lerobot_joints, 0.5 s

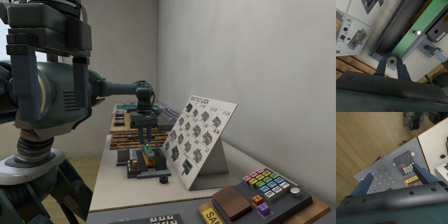R joints 10 121 4 102 124 -97 12, 335 -448 297, 0 0 -100, 0 100 0, 110. L joints 87 50 -90 131 86 -89 -147, 335 157 72, 1 -1 -100, -75 -67 0, 27. Torso joints 340. Base. Camera 518 -736 332, -9 99 -15, 100 9 1
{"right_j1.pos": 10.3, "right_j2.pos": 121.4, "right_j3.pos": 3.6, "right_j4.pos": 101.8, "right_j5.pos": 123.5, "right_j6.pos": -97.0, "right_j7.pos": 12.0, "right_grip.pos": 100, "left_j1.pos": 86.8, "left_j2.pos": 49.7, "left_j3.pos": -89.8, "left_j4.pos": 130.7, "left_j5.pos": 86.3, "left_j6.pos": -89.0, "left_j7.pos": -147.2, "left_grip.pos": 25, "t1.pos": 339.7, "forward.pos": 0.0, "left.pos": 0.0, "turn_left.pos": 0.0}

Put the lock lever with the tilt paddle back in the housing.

{"right_j1.pos": 10.3, "right_j2.pos": 121.4, "right_j3.pos": 3.6, "right_j4.pos": 101.8, "right_j5.pos": 123.5, "right_j6.pos": -97.0, "right_j7.pos": 12.0, "right_grip.pos": 100, "left_j1.pos": 86.9, "left_j2.pos": 49.5, "left_j3.pos": -89.7, "left_j4.pos": 130.5, "left_j5.pos": 86.7, "left_j6.pos": -89.3, "left_j7.pos": -147.7, "left_grip.pos": 36, "t1.pos": 339.7, "forward.pos": 0.0, "left.pos": 0.0, "turn_left.pos": 0.0}
